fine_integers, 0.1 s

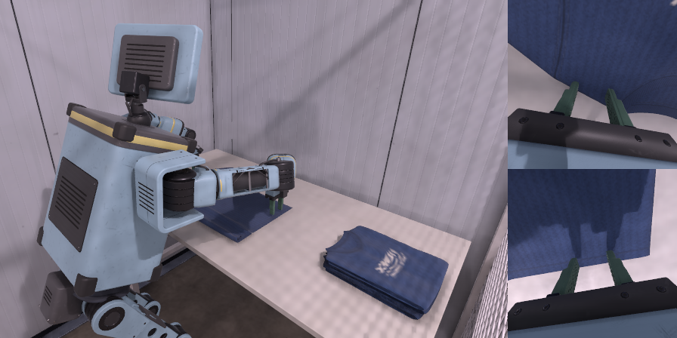R 608 -166 829, 0 -1 -100, 100 2 0, 48. L 605 458 827, -1 0 -100, -100 0 1, 46. Base. Camera -365 -880 1560, 69 60 -41, 67 -74 2
60763,-16613,82874,21999,22369,-167,4759,60497,45780,82677,22204,-22172,-99,4628,0,0,0

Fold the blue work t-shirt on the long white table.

60761,-16613,81674,21988,22370,-149,4759,60494,45780,81477,22204,-22191,-73,4628,11,2,0
